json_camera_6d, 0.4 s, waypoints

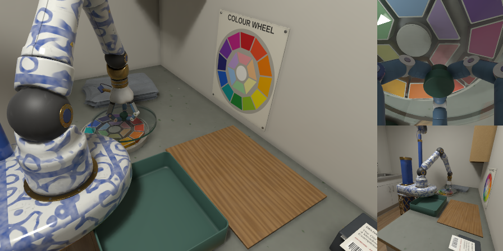R -252 -24 1001, -3 82 57, 78 -34 53, 20, tips 0 -20 131, 16 9 131, -15 8 132. Base. Camera 614, 3 -83 -56
{"arm": {"position": [-0.252, -0.024, 1.001], "rotation": [-0.629, -0.454, 0.631, 0.777, -0.338, 0.531], "gripper": 0.020, "thumb": [0.000, -0.020, 0.131], "index": [0.016, 0.009, 0.131], "middle": [-0.015, 0.008, 0.132]}, "base": [0.000, 0.000, 0.000]}

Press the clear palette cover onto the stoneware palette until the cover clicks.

{"arm": {"position": [-0.289, -0.011, 0.984], "rotation": [-0.630, -0.452, 0.632, 0.776, -0.332, 0.536], "gripper": 0.006, "thumb": [0.000, -0.009, 0.124], "index": [0.000, 0.000, 0.120], "middle": [0.001, -0.001, 0.120]}, "base": [0.000, 0.000, 0.000]}
